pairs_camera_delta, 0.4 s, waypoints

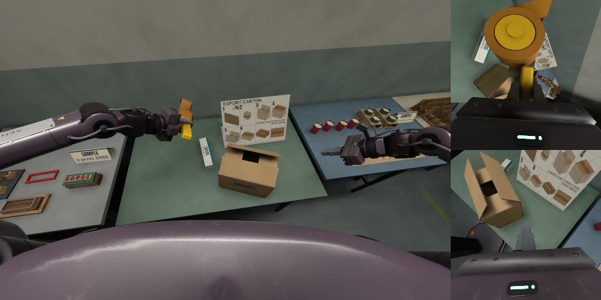R 404 9 610, -49 11 86, 60 -68 43, 0. L -149 -97 603, 55 -10 83, 47 -79 -40, 22. Base. Camera 847, 0 -54 -84

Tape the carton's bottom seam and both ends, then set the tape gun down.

R: position x=+2 y=+0 z=+1 rotation rx=+0.0 ry=-0.1 rz=+0.0 grip=+1 | L: position x=+2 y=-1 z=-1 rotation rx=+0.1 ry=+0.0 rz=+0.0 grip=-22 | base forward=-12 left=-99 turn_left=+10.3
